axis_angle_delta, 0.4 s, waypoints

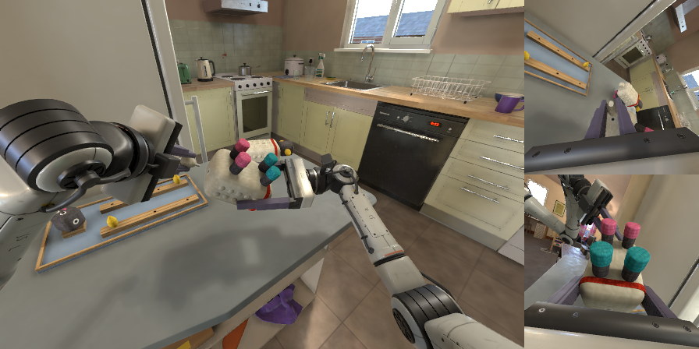R 569 -45 161, 9 100 0, 96 -9 26, 102. L 563 69 246, 83 -21 -52, 36 -50 79, 20. Base. Camera 158 -17 453, 83 -16 -54, -19 -98 0

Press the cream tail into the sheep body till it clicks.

right position: 0.0 -0.1 0.0; gripper: 9.3
left position: -0.2 -1.2 -1.0; gripper: 0.0
base: 0.0 0.0 0.0
